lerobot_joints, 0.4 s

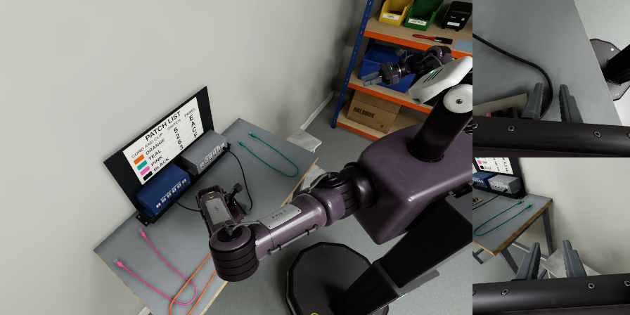R joints 53 69 -36 75 -69 41 -142, 582 -343 234, 41 82 -39, 89 -45 0, 30. L joints 49 107 -81 113 -45 36 -158, 305 381 28, 12 -61 -78, -98 -20 1, 22. Torso joints 730. Base. Camera -181 560 965, 61 -20 -76, -37 -93 -6
{"right_j1.pos": 52.6, "right_j2.pos": 69.3, "right_j3.pos": -35.8, "right_j4.pos": 75.0, "right_j5.pos": -68.9, "right_j6.pos": 41.3, "right_j7.pos": -142.3, "right_grip.pos": 28, "left_j1.pos": 49.5, "left_j2.pos": 107.4, "left_j3.pos": -81.3, "left_j4.pos": 112.7, "left_j5.pos": -44.5, "left_j6.pos": 35.7, "left_j7.pos": -158.2, "left_grip.pos": 20, "t1.pos": 729.8, "forward.pos": 0.0, "left.pos": 0.0, "turn_left.pos": 0.0}

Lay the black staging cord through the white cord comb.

{"right_j1.pos": 52.7, "right_j2.pos": 69.2, "right_j3.pos": -35.9, "right_j4.pos": 74.9, "right_j5.pos": -69.0, "right_j6.pos": 41.3, "right_j7.pos": -142.3, "right_grip.pos": 28, "left_j1.pos": 48.6, "left_j2.pos": 105.9, "left_j3.pos": -82.4, "left_j4.pos": 111.8, "left_j5.pos": -42.9, "left_j6.pos": 34.3, "left_j7.pos": -158.3, "left_grip.pos": 20, "t1.pos": 729.8, "forward.pos": 0.0, "left.pos": 0.0, "turn_left.pos": 0.0}
